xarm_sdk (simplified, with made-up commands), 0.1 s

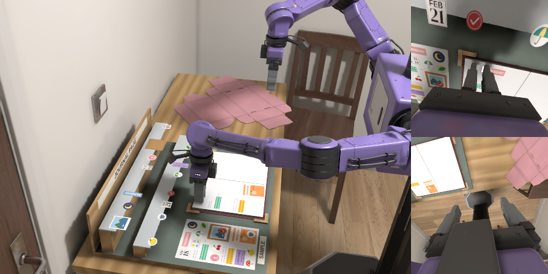R 459 -80 285, 0 0 -100, 0 -100 0, 94. L 634 266 45, 0 8 -100, 0 -100 -8, 16. Base. Camera 455 1256 919, 14 -82 -55, -98 -18 2
right.set_servo_cartesian([459.3, -79.8, 284.7, -180.0, 0.0, -0.1])
right.set_gripper_position(850)
left.set_servo_cartesian([634.0, 265.5, 45.2, -175.6, 0.1, 0.2])
left.set_gripper_position(145)
base.move(0.0, 0.0, 0.0)

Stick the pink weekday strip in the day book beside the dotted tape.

right.set_servo_cartesian([458.8, -79.9, 285.0, -180.0, 0.0, -0.1])
left.set_servo_cartesian([633.2, 249.3, 45.2, -175.6, 0.1, 0.2])
